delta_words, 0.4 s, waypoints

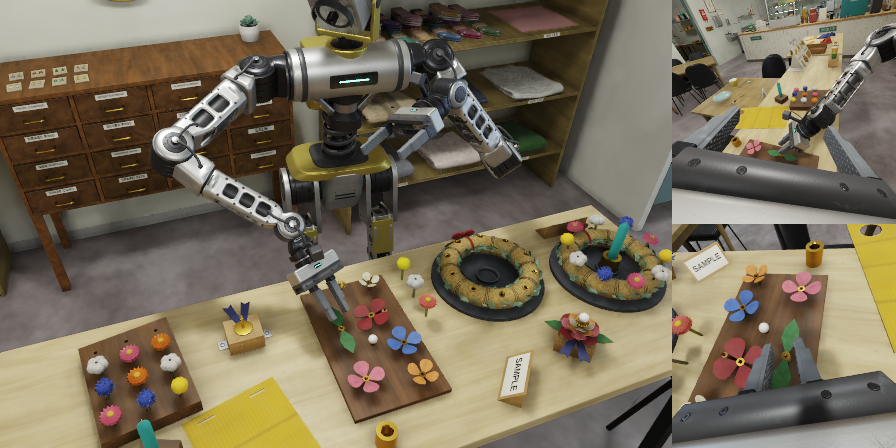R 5 889 820, 50 68 -54, -74 0 -68, 27. L 100 584 977, -69 29 -66, -55 37 75, 110. Base. Camera 975, 0 62 78, 100 0 0

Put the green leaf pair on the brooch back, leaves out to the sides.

R right 7 down 41 near 1 L right 0 B500500500
